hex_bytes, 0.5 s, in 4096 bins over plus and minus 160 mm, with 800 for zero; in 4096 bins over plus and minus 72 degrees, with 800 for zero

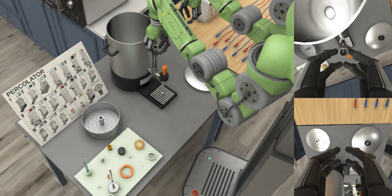R 217 986 1216, 0 100 0, 75 0 -67, 12, tips 19 -14 146, 18 14 147, -18 14 147, -18 -14 146. L 51 939 946, 0 100 0, 94 0 34, 25, tips 19 21 147, 18 -20 146, -18 -8 143, -18 8 143. Base. Camera 1256, 1 81 59, 100 -1 0

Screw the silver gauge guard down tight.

800800800800800800E8080080080080080080080080080080080080081E88280280280447BF1A8007D680180083A8008007A382F80085D82F800800800
